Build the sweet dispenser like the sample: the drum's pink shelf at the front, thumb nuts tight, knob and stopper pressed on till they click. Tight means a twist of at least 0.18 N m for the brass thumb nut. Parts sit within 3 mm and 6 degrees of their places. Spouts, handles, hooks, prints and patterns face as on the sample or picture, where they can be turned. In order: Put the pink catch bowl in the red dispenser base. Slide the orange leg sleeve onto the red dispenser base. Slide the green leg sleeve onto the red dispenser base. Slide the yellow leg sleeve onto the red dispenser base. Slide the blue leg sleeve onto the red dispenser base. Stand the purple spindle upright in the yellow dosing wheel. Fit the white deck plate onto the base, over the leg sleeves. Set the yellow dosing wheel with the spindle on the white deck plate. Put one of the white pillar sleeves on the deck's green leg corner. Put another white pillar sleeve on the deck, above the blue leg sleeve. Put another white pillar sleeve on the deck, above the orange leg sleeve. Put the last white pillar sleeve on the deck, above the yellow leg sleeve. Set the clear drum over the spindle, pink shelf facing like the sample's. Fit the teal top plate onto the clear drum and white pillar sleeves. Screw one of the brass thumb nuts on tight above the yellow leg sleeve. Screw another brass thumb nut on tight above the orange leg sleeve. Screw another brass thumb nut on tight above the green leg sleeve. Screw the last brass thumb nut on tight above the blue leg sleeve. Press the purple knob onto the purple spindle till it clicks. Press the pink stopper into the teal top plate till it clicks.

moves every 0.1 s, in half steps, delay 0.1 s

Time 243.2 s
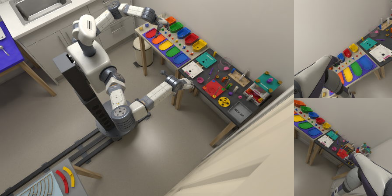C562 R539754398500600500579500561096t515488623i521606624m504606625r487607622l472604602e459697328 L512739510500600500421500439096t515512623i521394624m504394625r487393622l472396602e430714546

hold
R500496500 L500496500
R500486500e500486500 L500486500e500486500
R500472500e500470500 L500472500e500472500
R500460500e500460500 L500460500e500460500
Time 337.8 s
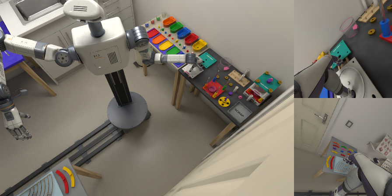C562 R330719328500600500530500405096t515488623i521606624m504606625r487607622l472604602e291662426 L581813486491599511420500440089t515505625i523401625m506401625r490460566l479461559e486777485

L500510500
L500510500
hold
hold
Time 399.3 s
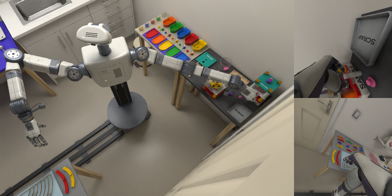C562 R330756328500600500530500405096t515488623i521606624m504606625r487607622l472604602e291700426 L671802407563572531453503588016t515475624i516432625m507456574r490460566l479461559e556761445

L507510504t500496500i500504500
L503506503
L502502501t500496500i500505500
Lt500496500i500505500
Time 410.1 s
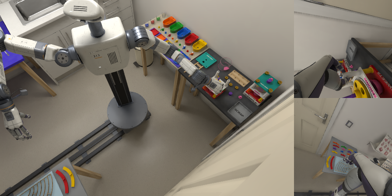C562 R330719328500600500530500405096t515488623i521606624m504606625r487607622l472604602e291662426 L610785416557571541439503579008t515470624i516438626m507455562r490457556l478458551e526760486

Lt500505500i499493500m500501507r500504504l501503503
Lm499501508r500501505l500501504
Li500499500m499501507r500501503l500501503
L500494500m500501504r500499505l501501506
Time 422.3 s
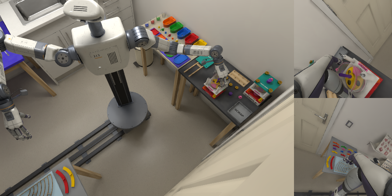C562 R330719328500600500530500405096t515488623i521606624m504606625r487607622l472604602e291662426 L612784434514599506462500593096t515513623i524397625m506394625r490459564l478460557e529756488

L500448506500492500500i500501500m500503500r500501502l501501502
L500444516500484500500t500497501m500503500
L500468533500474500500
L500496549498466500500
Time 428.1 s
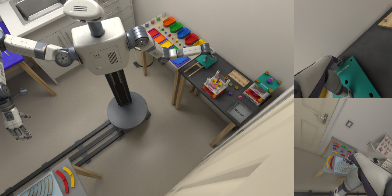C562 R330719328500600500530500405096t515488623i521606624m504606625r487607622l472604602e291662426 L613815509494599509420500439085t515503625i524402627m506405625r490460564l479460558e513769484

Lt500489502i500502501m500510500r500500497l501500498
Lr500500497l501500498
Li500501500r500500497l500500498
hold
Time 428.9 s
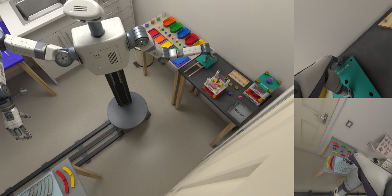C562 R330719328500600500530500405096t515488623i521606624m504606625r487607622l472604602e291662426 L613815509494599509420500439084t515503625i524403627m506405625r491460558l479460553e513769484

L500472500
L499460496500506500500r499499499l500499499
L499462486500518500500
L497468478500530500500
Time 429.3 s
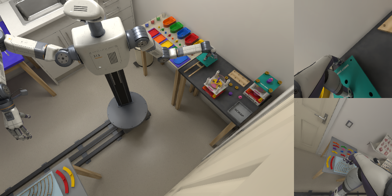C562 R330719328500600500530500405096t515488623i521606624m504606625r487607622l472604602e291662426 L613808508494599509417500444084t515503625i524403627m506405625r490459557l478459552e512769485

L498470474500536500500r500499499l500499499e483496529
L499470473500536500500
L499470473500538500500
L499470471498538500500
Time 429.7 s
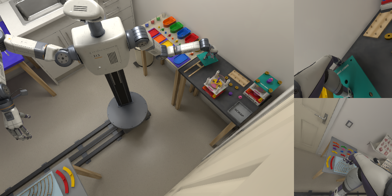C562 R330719328500600500530500405096t515488623i521606624m504606625r487607622l472604602e291662426 L612802502497599511405501469084t515503625i524403627m506405625r490458556l478458551e509768491

L498470474498536500500
L498470474500536500500
L498468474500538500500
L499470473500538500500
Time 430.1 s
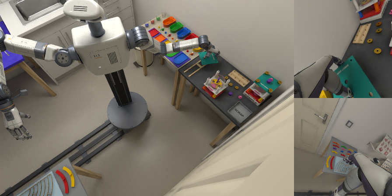C562 R330719328500600500530500405096t515488623i521606624m504606625r487607622l472604602e291662426 L612795496500599511400500497084t515503625i524403627m506405625r490458556l478458551e508766496

L499470473498536500500
L498470474498538500500
L498470474500538500500
L498470474500536500500
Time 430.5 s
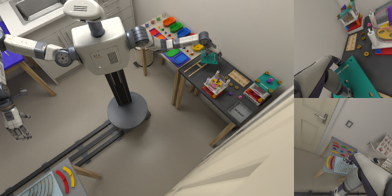C562 R330719328500600500530500405096t515488623i521606624m504606625r487607622l472604602e291662426 L612789491503599511403500525084t515503625i524403627m506405625r490458556l478458551e509762502

L498470474498536500500
L498470474499538502500
L499470473500538502500
L499470473500538500500
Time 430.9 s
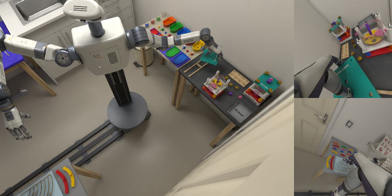C562 R330719328500600500530500405096t515488623i521606624m504606625r487607622l472604602e291662426 L611782485505599510414500551084t515503625i524403627m506405625r490458556l478458551e512758505

L499470473500538500500
L498472474500536500500
L497472472498536500500
L497476472498536500500
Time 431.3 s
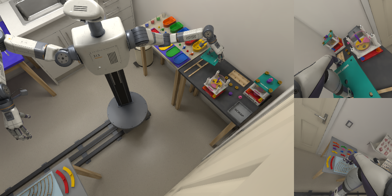C562 R330719328500600500530500405096t515488623i521606624m504606625r487607622l472604602e291662426 L611776478508599507434500575084t515503625i524403627m506405625r490458556l478458551e517753507

L499478469500538500500t498490501r500499499
L499482469500538502500
L498486468500536502500
L498488466500536500500
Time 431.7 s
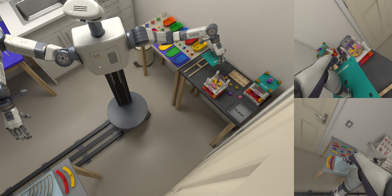C562 R330719328500600500530500405096t515488623i521606624m504606625r487607622l472604602e291662426 L611772472509599505455500589084t514504625i524403627m506405625r490457555l478458551e523749506

L497490464500538500500
L499492463500538500500
L499496463500536500500
L499498463500536500500
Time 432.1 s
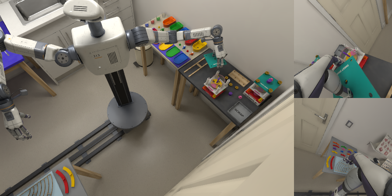C562 R330719328500600500530500405096t515488623i521606624m504606625r487607622l472604602e291662426 L610771463511599502485499599084t514504625i524403627m506405625r490457555l478458551e529745504

L498498461500538500500
L498498461498536500500
L496500460499536502500
L498500459500538502500t500490502
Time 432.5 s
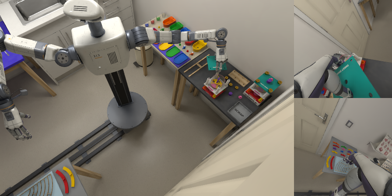C562 R330719328500600500530500405096t515488623i521606624m504606625r487607622l472604602e291662426 L610771455510599499510500600084t514504625i524403627m506405625r490457555l478458551e535741500

L498500461500538500500
L498498461500536500500t501489501i500502500
L498498461500536500500
L498498461500538500500
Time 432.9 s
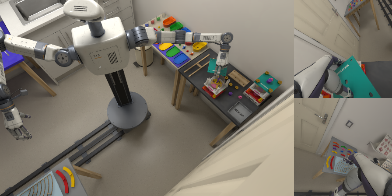C562 R330719328500600500530500405096t515488623i521606624m504606625r487607622l472604602e291662426 L609771446510599496537500593084t515503625i524404627m506405625r490457555l478458551e542736494

L498500461500538500500
L498500459500536500500
L498500459500536500500
L498500461500536500500
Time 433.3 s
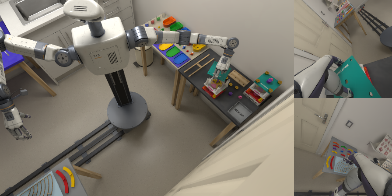C562 R330719328500600500530500405096t515488623i521606624m504606625r487607622l472604602e291662426 L609771438508599494562500579084t515503625i524404627m506405625r490457555l478458551e549730486

L499502465500534500500
L499508471500530500500t498489502i500501501m500511500
L500516484500522500500
L500518492500514500500
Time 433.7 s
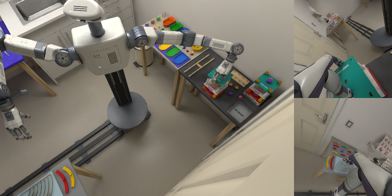C562 R330719328500600500530500405096t515488623i521606624m504606625r487607622l472604602e291662426 L609773431507599492578500563084t515504625i524403627m506406626r490457555l478458551e553725478

hold
L500502500500502500500
hold
hold
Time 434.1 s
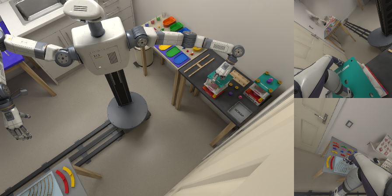C562 R330719328500600500530500405096t515488623i521606624m504606625r487607622l472604602e291662426 L609774431506599492580500561084t514504625i524403627m506406626r490457555l478458551e554725477

L498500500500500502500
L498502499503500505500
L498504499504500507500
L500506500503500505500t500488501m500510499
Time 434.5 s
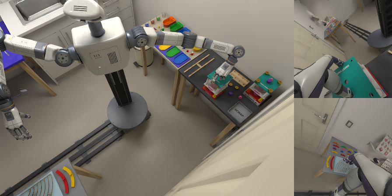C562 R330719328500600500530500405096t515488623i521606624m504606625r487607622l472604602e291662426 L608775431503600494580501561084t514504625i524403627m506406626r490457555l478458551e554725475

L500508500
L498508500
L498508500
L500510500
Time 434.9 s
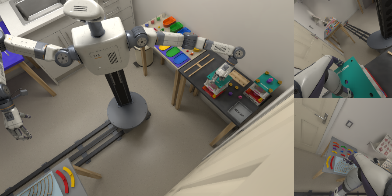C562 R330719328500600500530500405096t515488623i521606624m504606625r487607622l472604602e291662426 L608777431502600495580502561084t514504625i524403627m506406625r490457555l478458551e554725474

L502510500
L500510500
L500510500
L500510500
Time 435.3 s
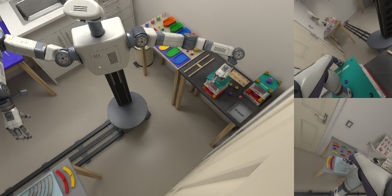C562 R330719328500600500530500405096t515488623i521606624m504606625r487607622l472604602e291662426 L608779431502600495580502560084t514504625i524403627m506406625r490457555l478458551e554726473

L500508500
L500508500
L500508500t501489502
hold
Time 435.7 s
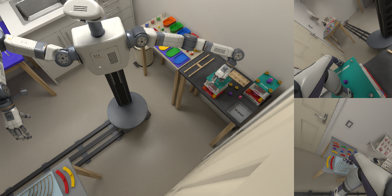C562 R330719328500600500530500405096t515488623i521606624m504606625r487607622l472604602e291662426 L608781431502600495580502560084t514504625i524403627m506406625r490457555l478458551e554727472

hold
hold
Lt500493501i500501500m500505500
L500500500t500499500i500501500m500501500
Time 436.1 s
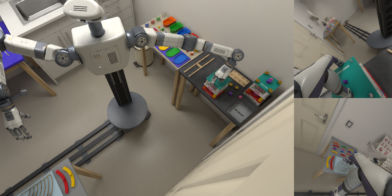C562 R330719328500600500530500405096t515488623i521606624m504606625r487607622l472604602e291662426 L608781431502600495580502560085t514505625i524404627m506406625r490457555l478458551e554727472

Lt500502500i500498500m500499500
hold
L500500502m500499500
Lt500499500i500501500
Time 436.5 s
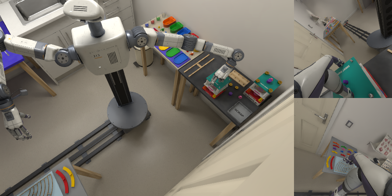C562 R330719328500600500530500405096t515488623i521606624m504606625r487607622l472604602e291662426 L608781431502600495580502561088t514507625i524402627m506405625r490457555l478458551e554727472

L500498500i500505501
L500482500
L500462502500498500500t501495500i500500498m500506500r500503511l501503509
L504452509500488500500t501489500i500493498m500512500
L506452517500476500500t500489500m500512500e498482542
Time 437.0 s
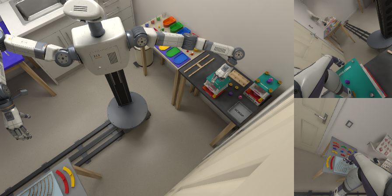C562 R330719328500600500530500405096t515488623i521606624m504606625r487607622l472604602e291662426 L608776431502600495579501562081t515503625i524406627m506408625r490460561l479460555e554725475

L512452522500470502500t500490500m500512500e494480543
L512452524500466502500t500490500m500511500
L515452525500464502500t500490500m500505500
L515452527500462500500t500491500m500504500
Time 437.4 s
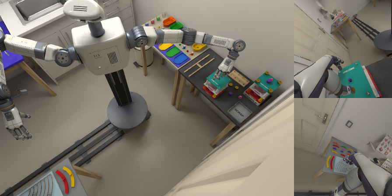C562 R330719328500600500530500405096t515488623i521606624m504606625r487607622l472604602e291662426 L611764437503600496559502581061t515488625i524399625m506424625r490460566l479461560e553722484

L513452526500462500500t500501500i500502501
L513454528502464501500t500497499i500506501m500505499r500500498l500500499
L516458531502464501500t500498500i500511500m500501500r500500499l500501500
L517464533500464502500r500499500l500500501
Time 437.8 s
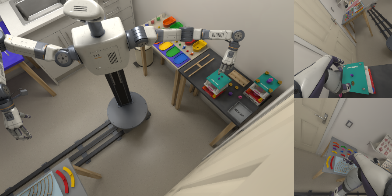C562 R330719328500600500530500405096t515488623i521606624m504606625r487607622l472604602e291662426 L614754443503600497534501594052t515484624i524406626m506428625r490460565l479461559e550724489

L519474536500464502500t500497500i500507499r500500501l500500501
L522482538502464500500i500510500
L523490544502462500500i500511500
L524496548500462502500i500511500
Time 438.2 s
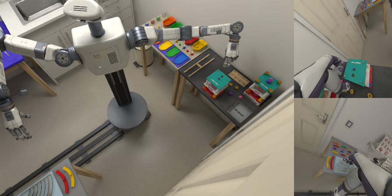C562 R330719328500600500530500405096t515488623i521606624m504606625r487607622l472604602e291662426 L618750451503600498511501599045t515481624i524416626m506426625r490460566l479461560e548726492

L524506546500464502500t500499500i500499500m500501500
L522522540500466502500t500493499i500499500m500503499r500500498l500500498
L517550533502466501500t500499500i500502500m500501500r499500500l500500499e478526518
L512574522502468500500t500496499i500507499m500502499r500500499e471538518
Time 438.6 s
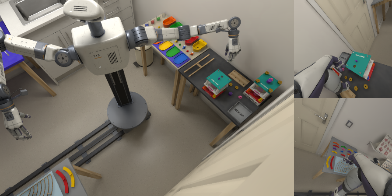C562 R330719328500600500530500405096t515488623i521606624m504606625r487607622l472604602e291662426 L624755461501600499480501598038t515477624i524421626m506428625r490460565l478461559e545729495

L505592513500470500500t500503501i500506500m500498501r500500501l500500501
L501602504500474500500i500503500
L501606498500476500500
L501604498500476500500t500501500m500499500
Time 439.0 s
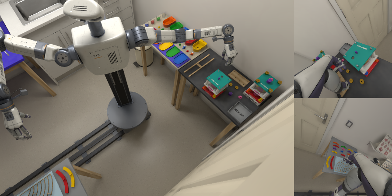C562 R330719328500600500530500405096t515488623i521606624m504606625r487607622l472604602e291662426 L624773462501600500462500593038t515480625i524426626m506427626r490460566l478461560e539740496

L500604500500476500500
L500602500500478500500
L500594500500480500500
L500578498500482500500
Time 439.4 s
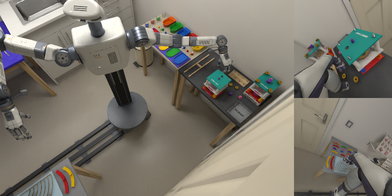C562 R330719328500600500530500405096t515488623i521606624m504606625r487607622l472604602e291662426 L625798462500600500445500584039t515480625i524426626m506426626r490460566l478461560e534749493

L500556500500488500500
L498536500500492500500
L500516500
hold
